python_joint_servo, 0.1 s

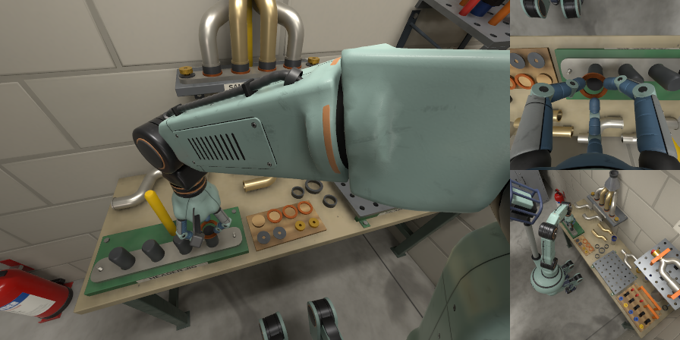R joints -41 0 104 -11 66 -16, 342 246 873, 0 -1 -100, 49 87 -1, 32, tips 0 -25 145, 21 11 145, -21 11 145. Torso joints 36. Base. Head -14 45. Camera 98 190 1281, 69 -18 -70, -25 -97 0
arm.servo_j([-0.716, -0.005, 1.820, -0.188, 1.155, -0.277])
arm.gripper.move(0.032)
arm.move_thumb(0.000, -0.025, 0.145)
arm.move_index(0.021, 0.011, 0.145)
arm.move_middle(-0.021, 0.011, 0.145)
torso.move(0.036)
base.move(0.000, 0.000, 0.000)
head.move(-0.251, 0.779)

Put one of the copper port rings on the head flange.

arm.servo_j([-0.713, -0.004, 1.832, -0.186, 1.141, -0.282])
arm.gripper.move(0.017)
arm.move_thumb(0.000, -0.021, 0.144)
arm.move_index(0.015, 0.008, 0.142)
arm.move_middle(-0.015, 0.008, 0.142)
